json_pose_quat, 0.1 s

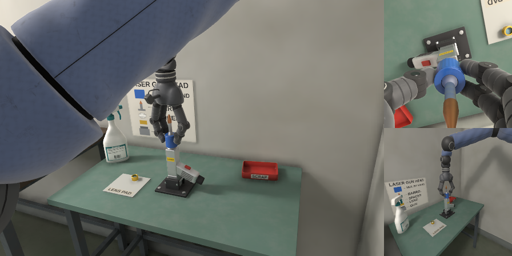R 645 -470 192, 1 0 -100, 75 66 1, 27, tips 0 -26 176, 15 24 178, -15 24 178. Base. Camera -152 -473 525, 93 -7 -36, -10 -99 -6
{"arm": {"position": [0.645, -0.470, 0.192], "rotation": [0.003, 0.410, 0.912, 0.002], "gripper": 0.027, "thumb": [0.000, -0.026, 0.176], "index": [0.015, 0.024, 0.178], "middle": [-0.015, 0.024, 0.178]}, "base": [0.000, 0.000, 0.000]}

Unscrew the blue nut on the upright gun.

{"arm": {"rotation": [0.006, 0.220, 0.975, 0.002], "gripper": 0.013, "thumb": [0.000, -0.008, 0.170], "index": [0.015, 0.011, 0.174], "middle": [-0.015, 0.011, 0.174]}}
